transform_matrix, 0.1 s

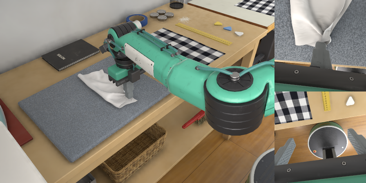R 578 7 278, 0 0 -100, 0 -100 0, 110. L 605 552 44, -1 -1 -100, -7 -100 1, 0. Camera 102 962 590, 58 -51 -64, -69 -73 -4
right matrix: 1.000 0.000 -0.002 0.578 0.000 -1.000 -0.002 0.007 -0.002 0.002 -1.000 0.278; gripper: 0.110
left matrix: 0.998 -0.067 -0.010 0.605 -0.067 -0.998 -0.005 0.552 -0.009 0.006 -1.000 0.044; gripper: 0.000

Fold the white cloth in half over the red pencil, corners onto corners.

right matrix: 1.000 0.000 -0.001 0.578 0.000 -1.000 -0.001 0.007 -0.001 0.001 -1.000 0.278
left matrix: 0.998 -0.066 -0.008 0.602 -0.066 -0.998 -0.004 0.547 -0.008 0.004 -1.000 0.034
